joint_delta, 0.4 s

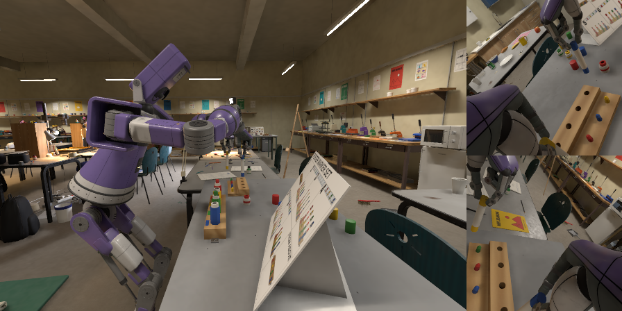R joints 107 26 -69 100 71 -72 20, 527 41 1032, 0 1 -100, 63 78 1, 4, tips 15 33 124, 16 59 126, 7 45 65, -10 42 57. L joints 74 77 -36 124 83 -68 11, 453 259 1023, 0 -1 -100, -85 52 0, 2, tips 15 -36 125, 15 -61 126, 7 -44 65, -10 -42 58. Torso joints 421. Base. Camera 432 -963 1181, 5 99 -15, 100 -5 -1

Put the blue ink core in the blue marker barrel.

R484599511556528508467496t500507498i501493498m500500500r500500500 L501499500500499498500498t501492497i501507498m500500500r500501501
